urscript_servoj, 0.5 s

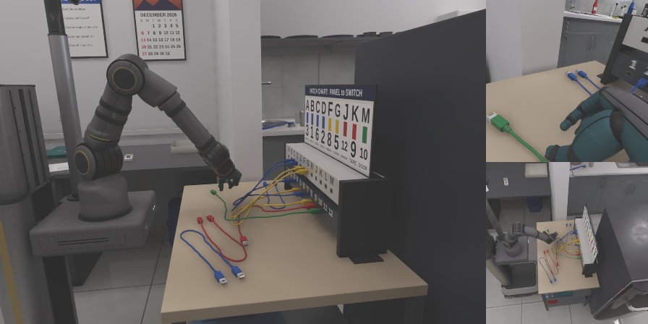R joints 39 26 38 125 63 35 -77, 423 133 53, -28 50 -82, 87 49 0, 13, tips 13 21 105, 13 58 105, 5 36 62. Torso joints 482. Base. Camera 352 -933 394, 12 97 -23, 99 -13 -3
servoj([0.6863, 0.4452, 0.6685, 2.1795, 1.1069, 0.6022, -1.3473])
rq_move(213)
set_thumb([0.013, 0.021, 0.105])
set_index([0.013, 0.058, 0.105])
set_middle([0.005, 0.036, 0.062])
set_torso([0.482])
set_base([0.000, 0.000, 0.0000])

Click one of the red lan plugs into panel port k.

servoj([0.7347, 0.2450, 0.6778, 2.2212, 1.0892, 0.7461, -1.2363])
set_thumb([0.013, 0.021, 0.104])
set_index([0.012, 0.058, 0.105])
set_middle([0.005, 0.037, 0.062])
